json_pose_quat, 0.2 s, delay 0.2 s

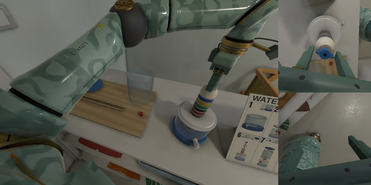R 297 -386 737, 0 0 -100, -13 -99 0, 110. L 561 26 1088, 0 0 -100, -99 12 0, 52. Base. Head 36 42. Camera 151 49 1335, 60 44 -67, 59 -81 0
{"right": {"position": [0.297, -0.386, 0.737], "rotation": [0.002, 0.998, -0.068, -0.002], "gripper": 0.110}, "left": {"position": [0.561, 0.026, 1.088], "rotation": [0.001, -0.662, 0.750, 0.000], "gripper": 0.052}, "base": [0.000, 0.000, 0.000], "head": [0.632, 0.739]}

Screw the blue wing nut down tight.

{"right": {"position": [0.296, -0.386, 0.736]}, "left": {"rotation": [0.001, -0.912, 0.409, 0.001]}, "head": [0.630, 0.739]}
